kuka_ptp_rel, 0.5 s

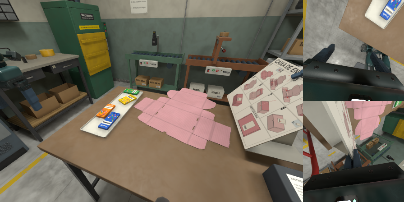R joints 125 58 -121 44 -49 77 4, 584 -524 298, 53 33 -78, 22 84 50, 3. L joints 123 79 -98 98 -80 114 -159, 380 451 253, 0 0 -100, 0 -100 0, 110. Torso joints 322. Base. Head 5 34. Camera 118 6 469, 83 7 -56, 8 -100 0

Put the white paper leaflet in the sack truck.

R: PTP_REL {A1 -3.23, A2 3.35, A3 -2.28, A4 2.70, A5 2.31, A6 -4.77, A7 -3.57}
R: GRIP(1.2)
L: PTP_REL {A1 -0.04, A2 0.06, A3 -0.03, A4 0.14, A5 -0.02, A6 -0.08, A7 0.07}
SET_torso({t1 0.8})
